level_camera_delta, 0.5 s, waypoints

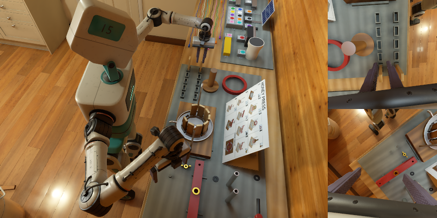R 24 859 324, 0 100 0, 84 0 54, 128. L 236 993 1105, -1 100 0, -99 0 13, 27. Base. Camera 1178, 0 81 59, 100 0 0

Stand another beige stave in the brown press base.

R500501499500499500500 L524518568501510500500 B500500500
